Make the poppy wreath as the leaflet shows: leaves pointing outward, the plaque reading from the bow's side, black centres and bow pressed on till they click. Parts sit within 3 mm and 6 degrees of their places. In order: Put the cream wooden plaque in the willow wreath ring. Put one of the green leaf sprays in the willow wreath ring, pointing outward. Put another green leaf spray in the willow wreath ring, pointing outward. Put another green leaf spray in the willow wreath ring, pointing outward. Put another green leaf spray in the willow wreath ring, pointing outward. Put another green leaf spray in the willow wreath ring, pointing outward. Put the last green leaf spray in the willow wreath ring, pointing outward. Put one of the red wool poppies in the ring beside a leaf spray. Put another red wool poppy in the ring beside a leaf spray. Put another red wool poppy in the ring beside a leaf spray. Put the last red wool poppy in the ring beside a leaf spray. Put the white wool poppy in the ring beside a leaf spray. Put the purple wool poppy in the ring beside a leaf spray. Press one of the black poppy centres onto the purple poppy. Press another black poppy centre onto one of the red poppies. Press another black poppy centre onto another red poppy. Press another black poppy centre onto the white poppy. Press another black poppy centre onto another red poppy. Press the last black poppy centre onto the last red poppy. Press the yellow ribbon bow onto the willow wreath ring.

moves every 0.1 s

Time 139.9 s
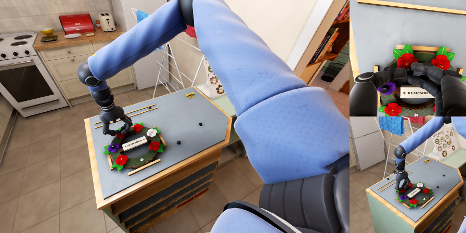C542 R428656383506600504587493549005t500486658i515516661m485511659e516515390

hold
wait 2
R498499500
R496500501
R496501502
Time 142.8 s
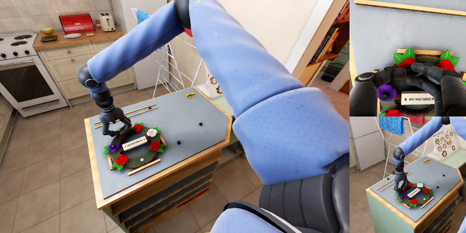C542 R426659384506600504587493549003t500486658i515516662m485508657e514517389

hold
Rt500509495i500488493m500497501
Rt500505497i500494496m500499500
R499500498t500500499i500500499m500500499
Rt500498500i500502500m500502500
R500499499t500497500i500503500m500503500
R500499499t500496500i500504500m500504500
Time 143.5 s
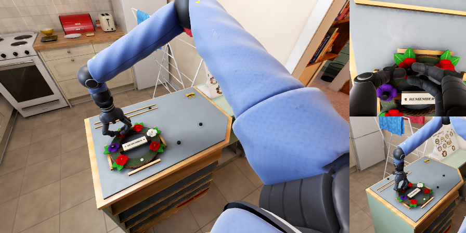C542 R426659384506600504587493549007t500484658i515518662m485510657e514517389

Rt500491500i500508499m500511501
Rt500487500i500510499m500516502
Ri500507499
Rm500509502
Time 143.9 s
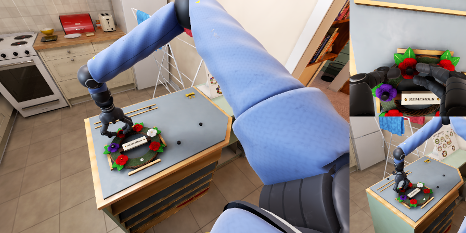C542 R426659384506600504587493549029t500473658i515527661m485523659e514517389

hold
R500493499m500502501
R499486500
R495485511
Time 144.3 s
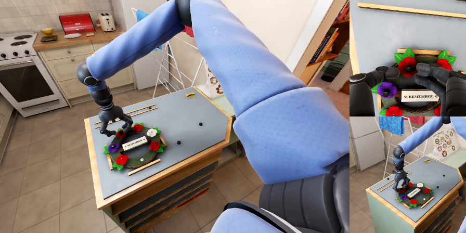C542 R425656385506600504587493549034t500470658i515528660m485527660e515516389

R491490527499501501500
R487495544
R483498555499502502500
R481500558500502502500e485512499
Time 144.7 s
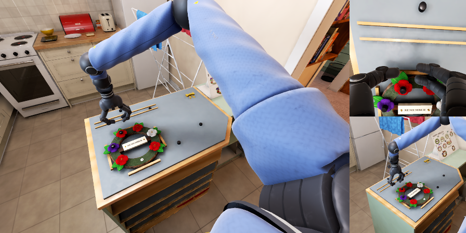C542 R418654406504600501588496547034t500470658i515528660m485527660e513518389

R482502558500502502500e479514498
R482504558500502502500
R482506559501501502500e476531499
R485510550501501502500e477538500
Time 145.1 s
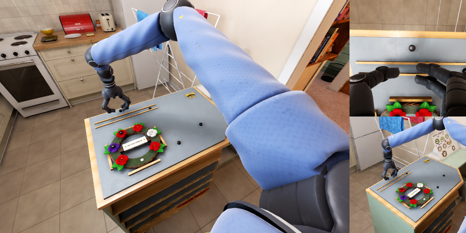C542 R410657431502600499589499545034t500470658i515528660m485527660e503526388

R488513539501501502500
R493512524
R496509511
R498504503
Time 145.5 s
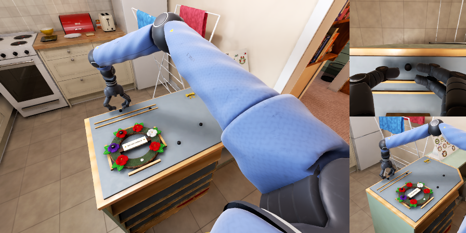C543 R407662441501600499589500545034t500470658i515528660m485527660e496535387

hold
hold
R500505498t500503500i500497499m500497500
R500512497500501500500t500506500i500495499m500495500
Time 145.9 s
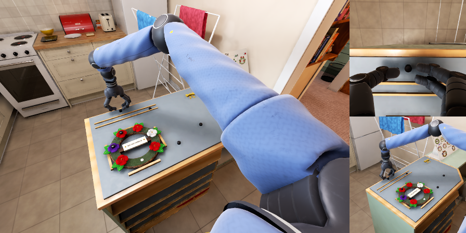C542 R407664441501600500590500544032t500472658i515527660m485526660e496536387

R499513498i500495500
R499510499i500495500m500495500
R500506498t500502500i500495500m500495500
R500502497t500502500i500495500m500495500
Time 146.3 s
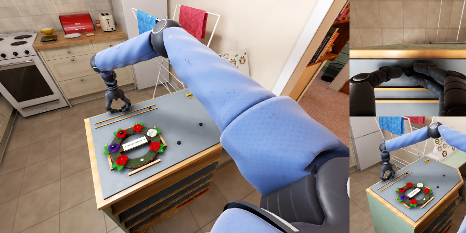C543 R407669441501600500590500544022t500476658i515521660m485521660e495540387

R500499498t500503500i500495500m500495500
Rt500503500i500495500m500495500
Rt500504500i500495500m500495500
Rt500504500i500495500m500495500
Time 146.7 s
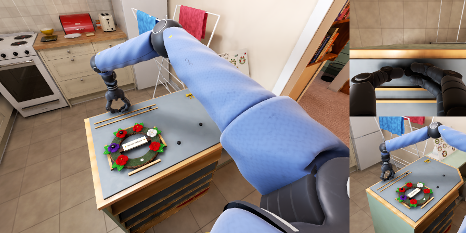C542 R407669441500600500590500544012t500480658i515515660m485514660e495540387

Rt500504500i500495500m500495500
Rt500499500i500495500m500495500
Rt500501499i500499499m500499499
R500498498t500505497i500497498m500497498
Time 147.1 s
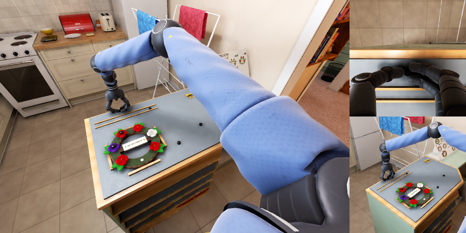C542 R407669441500600500590500544008t500481659i515512660m485512660e495540387

R500493498t500510495i500495496m500495496
R501487498i500494496m500494496
R507480491t500509496i500492496m500493497
R514476482
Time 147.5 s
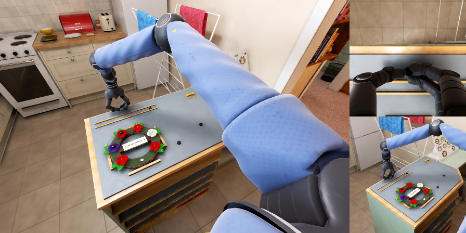C543 R409663438500600500590500544004t500484658i515513660m485509658e498536388

R523476472501500499500i500491495
R530481463t500509496i500489495
R533484459500500498500i500489494
R535488458
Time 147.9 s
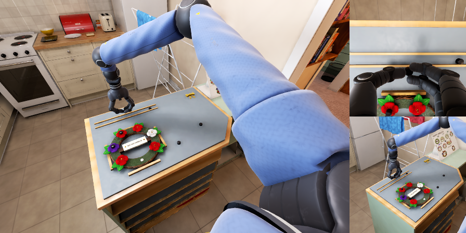C542 R423655423502600502590497544003t500484658i515513661m485509659e515525392

R534492457499500497500
R535494457e528488502
R535496457500500497500e529490502
R535498458e528494502
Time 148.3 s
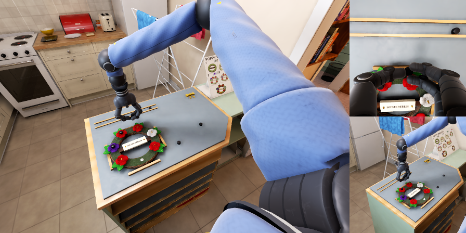C542 R436653407504600503590495544003t500485658i515513661m485509659e531519393

R530502463e522499502
R524504471499500498500t500509495i500488493m500496499e515503502
R515505481
R507505490
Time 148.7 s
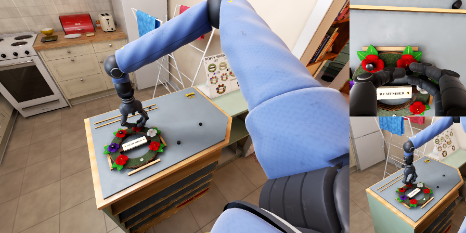C542 R447654395506600503589493544003t500484658i515513661m485509659e538518394

R502503495
hold
hold
hold
R499499500500500499500
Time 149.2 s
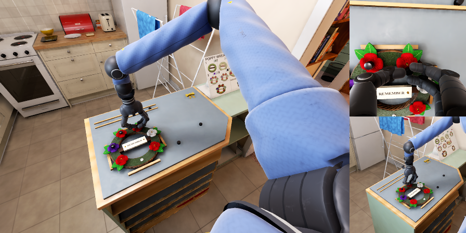C542 R448655394506600503589493544003t500484658i515513661m485509659e539519394

R497499502501500497500
R496500502501500497500i500487492m500497500
R495500502501500497500
R497501503501500497500
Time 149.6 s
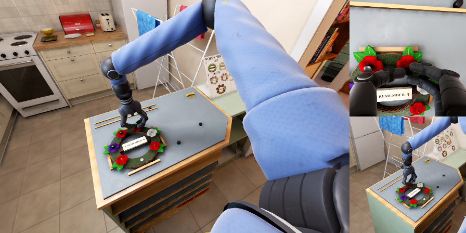C542 R447656395510599504589489544003t500484659i515513661m485508659e534518394

R498501501501500498500
R499502500
R499503499
R500504499
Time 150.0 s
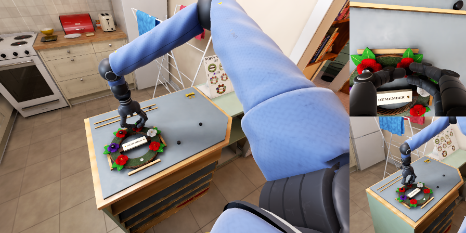C542 R446657396512599504589487544003t500484659i515513661m485508659e531519394

R500504499
R499504499
R499505498
R500507498
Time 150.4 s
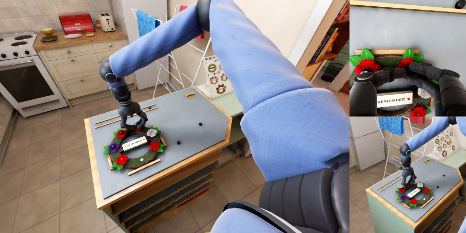C542 R446659396512599505589487544003t500484658i515513661m485508659e531520394

R500509498
R499499499i500490495m500494497
hold
hold
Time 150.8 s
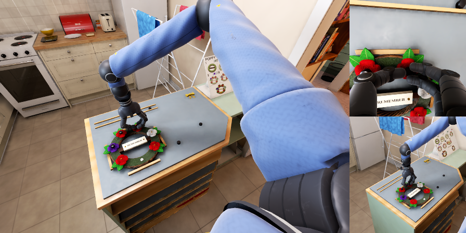C542 R446659396512599504589487544003t500484658i515513661m485508659e531520394

hold
hold
hold
R500497498
R500496498
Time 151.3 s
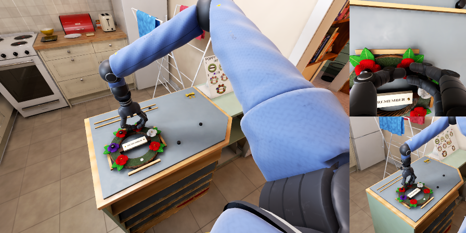C542 R446659396512599504589487544003t500485658i515513661m485508659e531520394

hold
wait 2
R499497499
Rt500507496i500492496m500496498
R500498499t500502499i500497499m500499499
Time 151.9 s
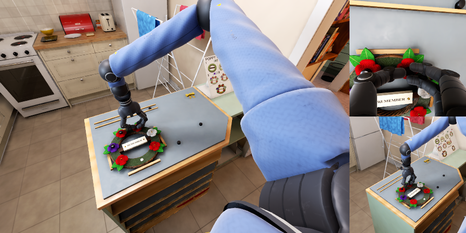C542 R446658396512599504589487544003t500485658i515513661m485508659e531520394

R500500499t500499500i500501500m500501500
Rt500498500i500502500m500502500
R499498499t500496500i500504500m500504500
Rt500495500i500505500m500505500
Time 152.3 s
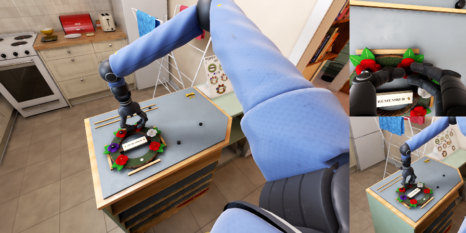C542 R446658396512599504589487544008t500482659i515516661m485510659e531520394

Rt500488500i500512499m500517500
R500498499t500490501i500512499m500522501
Ri500509499m500522501
Rt500497500m500508501
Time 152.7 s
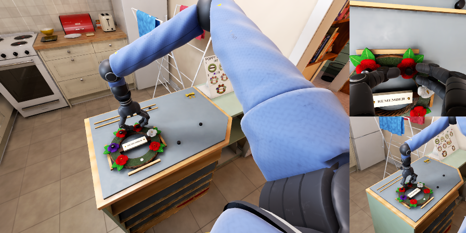C542 R446658396512599504589487544033t500472659i515527660m485529660e531520394

Rm500499501
R500495498m500495500
R500489498
R501486506m500498500
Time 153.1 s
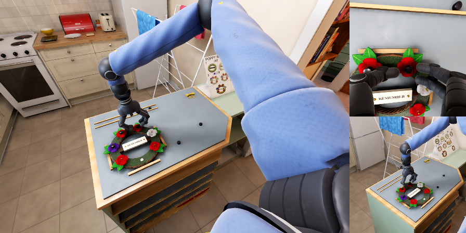C542 R446656396512599504589487544035t500470659i515528660m485528660e532519393

R504489519500500501500
R508493534499499502500
R511496546498498503500
R511499552499498504500
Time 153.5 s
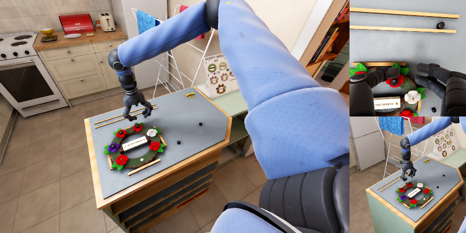C542 R449653413508600502588492546034t500470659i515528660m485528660e538519394

R512502554499498504500e513507503
R512504553499498504500
R511505552500499504500e509520505
R511509547500499503500e508531507
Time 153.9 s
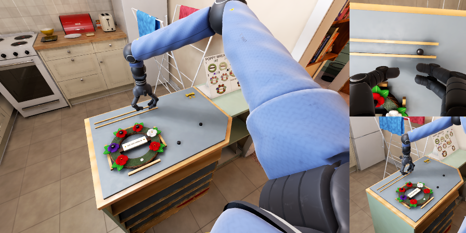C542 R453656434503600500588497548034t500470659i515528660m485528660e543523396

R509513538500499502500
R506513525501499502500
R503510511
R501505503
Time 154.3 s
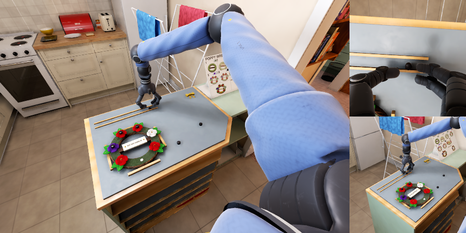C543 R456662447500600499587500549034t500470659i515528660m485528660e544531397

hold
hold
hold
R499504499t500505500i500495500m500495500
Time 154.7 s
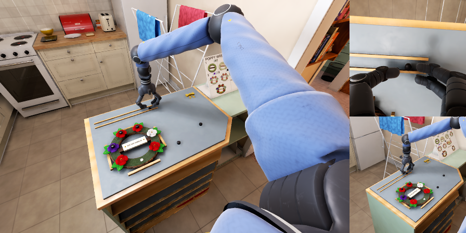C543 R456662447500600500587500549034t500471659i515528660m485527660e544531397

R499509500
R500511499i500495500m500495500
R500508498t500503500i500495500m500495500
R500504498i500495500m500495500
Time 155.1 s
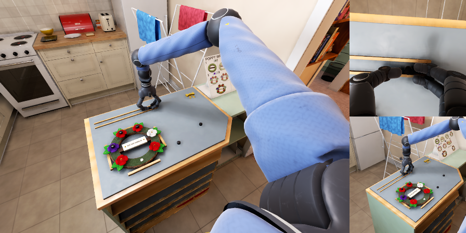C543 R456667447500600500587500549023t500476659i515522660m485521660e543534397

Rt500503500i500495500m500495500
R499500499t500504500i500495500m500495501
R500500499t500504500i500495500m500496501
R503499501t500504500i500495500m500496501
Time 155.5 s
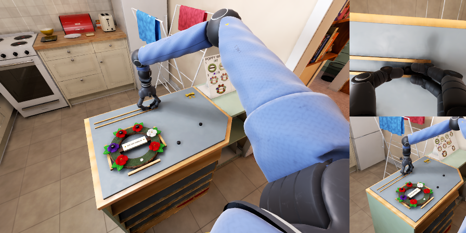C542 R456667448500600500587500549013t500480659i515516660m485516660e543534398

R507499503t500504500i500495500m500496501
R514499507t500504500i500495500m500496501
R520499511t500501500i500495500m500496501
R523499513t500499499i500495500m500496501
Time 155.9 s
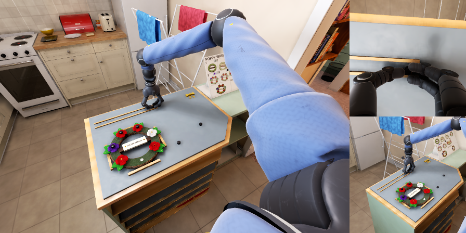C542 R463667452500600500587500549005t500482660i515510660m485509659e547534398

R523499514t500501499i500500499m500501501
R522499514t500504498i500500499m500501500
R519499512
R514499507t500505498i500499499m500499499
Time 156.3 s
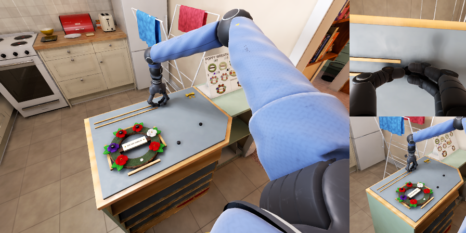C543 R471667457500600500587500549005t500482659i515510660m485510660e552534398

R510499504t500504499m500499500e503507501
Re501507501
hold
R500499499
Rt500504498i500497499
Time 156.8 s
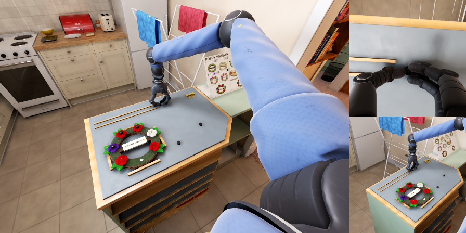C542 R473667458500600500587500549005t500483659i515511660m485510660e554535398

hold
R499500499t500502499i500500499m500501500
R498501499t500499499i500505500m500506500
R498502498t500496499i500509500m500509500
R498503499i500509501m500509501
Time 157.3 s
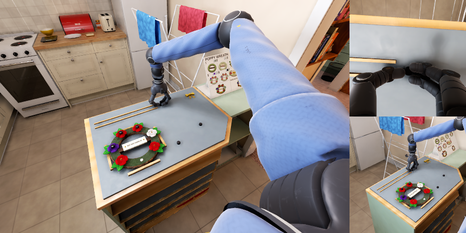C542 R473668458500600500587500549009t500482658i515514660m485514660e553536398

Rt500496500i500506500
Rt500499500i500502500m500502500
R500498498m500501500
hold
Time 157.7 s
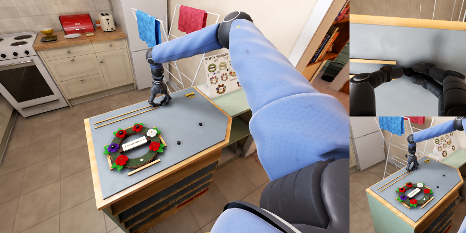C543 R473669458500600500587500549018t500479658i515520660m485519660e553536398

hold
hold
hold
R500497499
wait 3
Rt500505500i500495500m500495500
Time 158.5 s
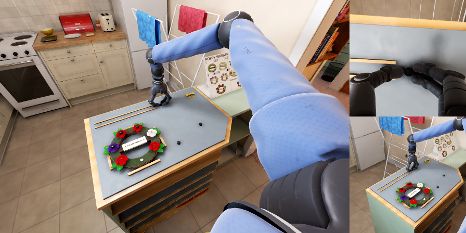C543 R473668458500600500587500549018t500479658i515520660m485519660e553536398

hold
Rt500505500i500495500
Rt500503500i500495500m500495500
Rt500498500i500495500m500501500
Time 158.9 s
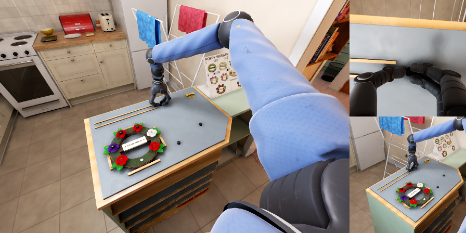C543 R473668458500600500587500549008t500484659i515514660m485515661e553536398

Ri500495500m500501500
Rt500501499i500499499m500498499
Rt500506497i500499498m500495498
Rt500506498
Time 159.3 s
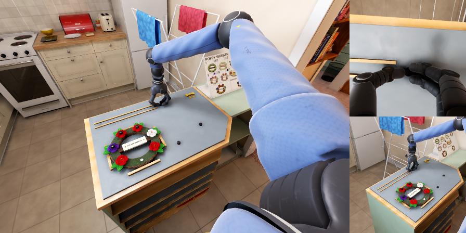C543 R473668458500600500587500549007t500483658i515512660m485514660e553536398

hold
R500495498t500503499i500499500m500497499
R500488498t500502499
R499481491500503500500
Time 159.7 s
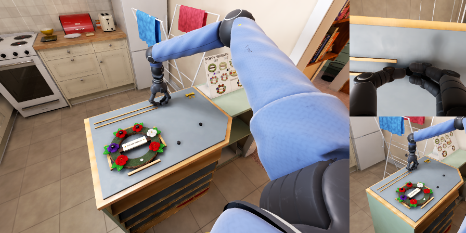C543 R473666458500600500587500549006t500485658i515513660m485514660e554535398

R497476478500507499500i500498499
R496476462500511499500t500502499m500497499
R495479448499516498500
R495484440499519498500t500503499i500497499
